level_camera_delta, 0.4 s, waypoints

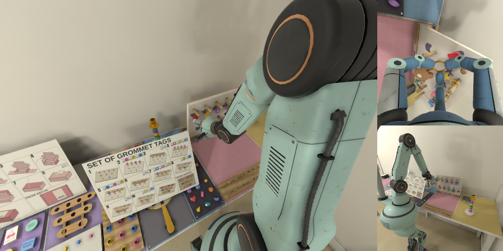R 66 534 499, -33 64 69, -7 -75 66, 21, tips 0 -20 132, 16 9 132, -16 9 132. Base. Head -25 47. Camera 1562, 0 73 68, 100 0 0

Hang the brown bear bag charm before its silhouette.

R520550515509518551485t500503499i496497497m504498498 B500500500
